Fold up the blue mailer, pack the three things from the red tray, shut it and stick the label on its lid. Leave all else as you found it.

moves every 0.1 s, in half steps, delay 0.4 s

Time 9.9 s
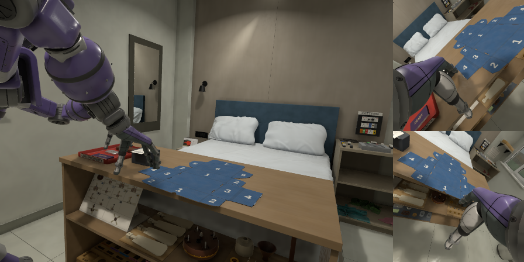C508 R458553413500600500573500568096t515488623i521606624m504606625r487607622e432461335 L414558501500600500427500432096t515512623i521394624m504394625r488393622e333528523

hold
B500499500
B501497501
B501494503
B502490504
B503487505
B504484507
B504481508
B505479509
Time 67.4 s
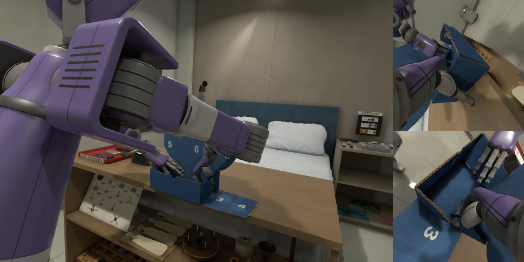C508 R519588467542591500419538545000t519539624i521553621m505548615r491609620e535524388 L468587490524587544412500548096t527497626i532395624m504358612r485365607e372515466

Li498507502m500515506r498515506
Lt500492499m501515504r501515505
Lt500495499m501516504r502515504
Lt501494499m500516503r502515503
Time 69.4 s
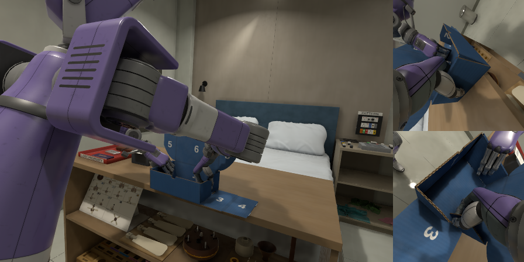C508 R519588467542591500419538545000t519539624i521553621m505548615r491609620e535524388 L469587490524587544413500549032t515465625i521406628m503430628r486433624e372515466

hold
hold
hold
hold
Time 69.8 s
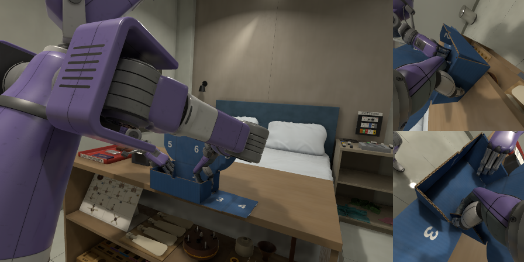C508 R519588467542591500419538545000t519539624i521553621m505548615r491609620e535524388 L468587490524587544413499549031t515463626i521405627m503429628r486433624e372515466

hold
hold
hold
hold
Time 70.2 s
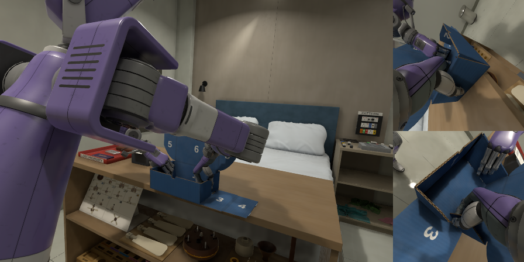C508 R519588467542591500419538545000t519539624i521553621m505548615r491608620e535524388 L468587490524587544413499549030t515462626i521405627m503430628r486433624e372515466

hold
hold
hold
hold
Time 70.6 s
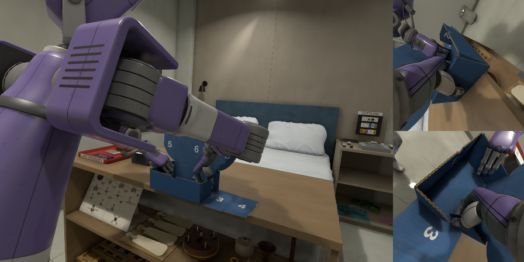C508 R519588467542591500419538545000t519539624i521553621m505548615r491608620e535524388 L468587490524587544413499549030t515462625i521405627m503430628r486434624e372515466

hold
hold
hold
hold
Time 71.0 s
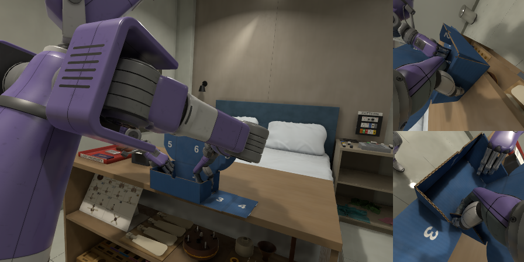C508 R519588467542591500419538545000t519539624i521553621m505548615r491608620e535524388 L468587490524587544413499549029t515462625i521405627m503431628r486434624e372515466

hold
hold
hold
hold
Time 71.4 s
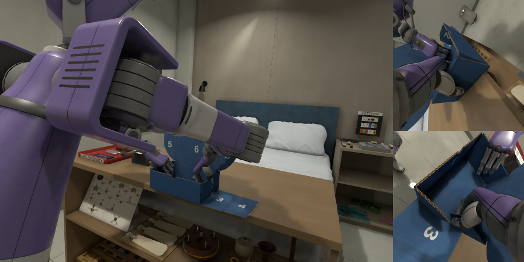C508 R519588467542591500419538545000t519539624i521553621m505548615r491608620e535524388 L468587491524587544413499549029t515462625i521405627m503431628r486434624e372515466

hold
hold
hold
hold
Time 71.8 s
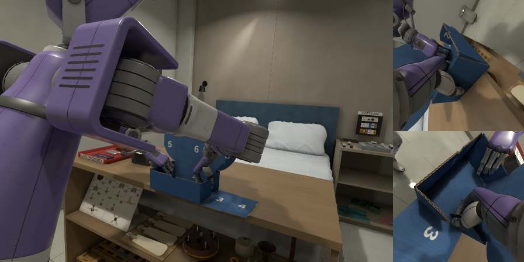C508 R519588467542591500419538545000t519539624i521553621m505548615r491608620e535524388 L468587491524587544413499549029t515462625i521405627m503431628r486434623e372515466

hold
hold
hold
hold
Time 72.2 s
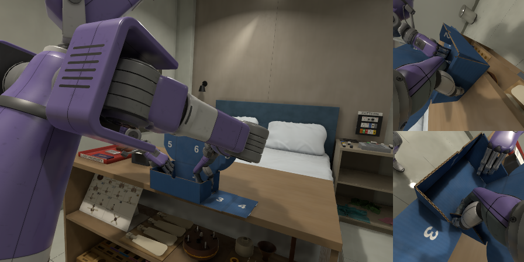C508 R519588467542591500419538545000t519539624i521553621m505548615r491608620e535524388 L468587491524587544413499549028t515462625i521405627m503431628r486434623e372515466

hold
hold
hold
hold
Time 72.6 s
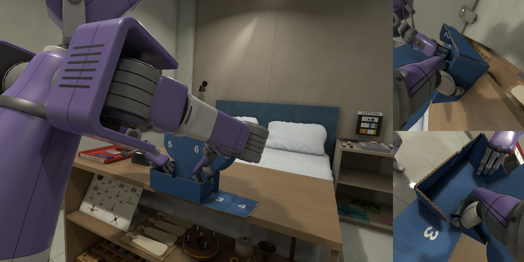C508 R519588467542591500419538545000t519539624i521553621m505548615r491608620e535524388 L468587491524587544413499549028t515462625i521405627m503432628r486435623e372515466

hold
hold
hold
hold
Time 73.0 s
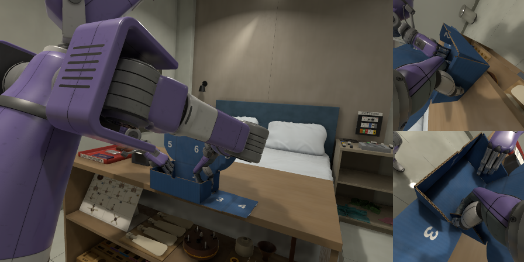C508 R519588467542591500419538545000t519539624i521553621m505548615r491608620e535524388 L468587491524587544413499548028t515461625i521405627m503432628r486435623e372515466

hold
hold
hold
hold
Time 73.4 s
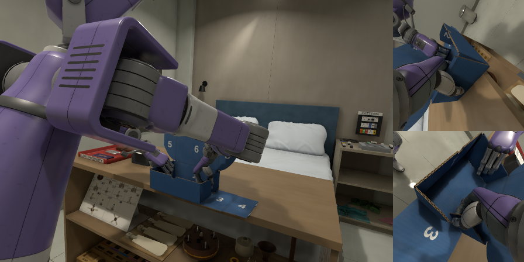C508 R519588467542591500419538545000t519539624i521553621m505548615r491608620e535524388 L468587491524587544413499548028t515461625i521405627m503432628r486435623e372515466

hold
hold
hold
hold
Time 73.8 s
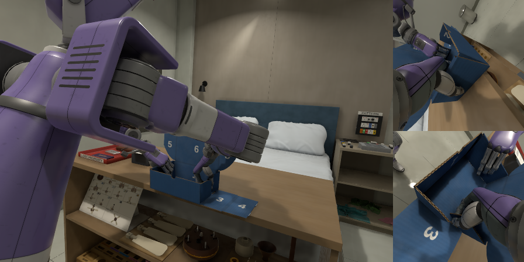C508 R519588467542591500419538545000t519539624i521553621m505548615r491608620e535524388 L468587491524587544413499548027t515461625i521405627m503432627r486435623e372515466

hold
hold
hold
hold
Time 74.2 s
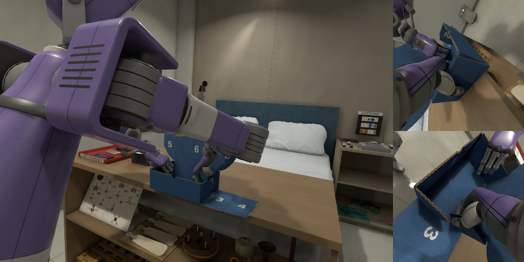C508 R519588467542591500419538545000t519539624i521553621m505548615r491608620e535524388 L468587491524587544413499548027t515461625i521405627m503433627r486435623e372515466

hold
Lt500498499i500496498m501505498r501504498
L504500500501498502500
L504500500502498503500
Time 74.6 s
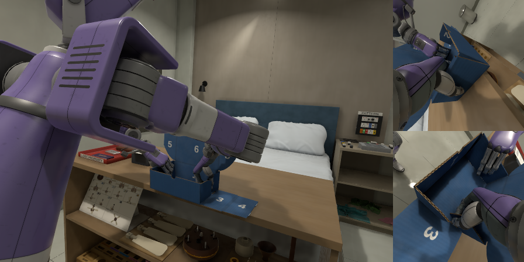C508 R519588467542591500419538545000t519539624i521553621m505548615r491608620e535524388 L468587491524587544413499548027t515461625i521405627m503433627r486435623e372515466

L504498503502500503500r501503499
L502498503502500503500r501502499
L502498503503500505500
L502498503503500505500t501484494i500498499m500507497r500486499
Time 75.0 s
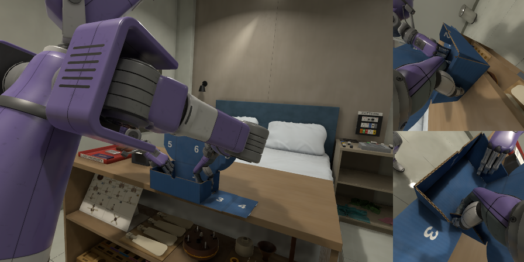C508 R519588467542591500419538545000t519539624i521553621m505548615r491609620e535524388 L468587490523587544412499548029t514463625i520405627m504434627r487436622e372514466

L504496503503500505500t503471488i500506501m500510496
Lt504463481i500513502m500514494r500488500
L504496500501500502500t504465482m500515493
Lt503468483i500505500m501517493r500501500
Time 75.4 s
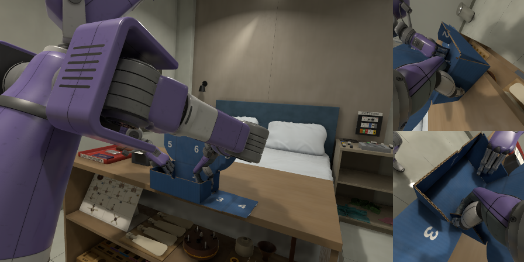C508 R519588467542591500419538545000t519539624i521553621m505548615r491609620e535524388 L468586490520587546413495548029t515464625i520405627m504434627r488436622e373513466

Lt503470484r500504499
Lt502473486m501516494
Lr500499500
L510496501t501478489i500498500m500512496r500497501
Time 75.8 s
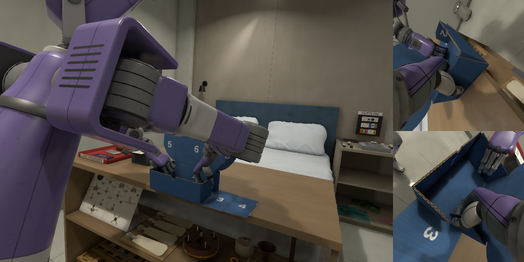C508 R519588467542591500419538545000t519539624i521553621m505548615r492608620e535524388 L467586491517586547413491548016t516456624i520418629m504433626r488422622e374512467

L509502500496500493500t499484493i500494500m500510497
L509510500493500488500t499489495i500491499m500509497r500500501
L505520502490498483500t498491496i500491499m500507497r500501500
L505530504488498479500t499492497i500493499
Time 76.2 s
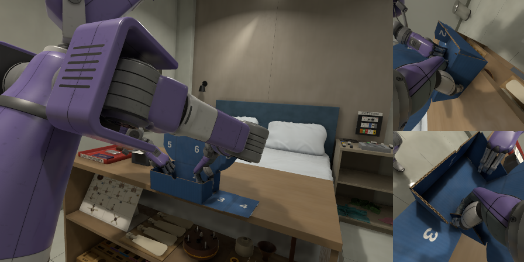C508 R519588467542591500419538545000t519539624i521553621m505548615r493607621e535524388 L467586491517586547413490548011t517454623i520419629m505435626r488425621e374512467

L503536505488500479500t500492497i500492499m500505499r500499500
L502536503489500481500t502491497
L497536504492500486500t503488496i500497499m500502500r500499500
L494536506495502491500
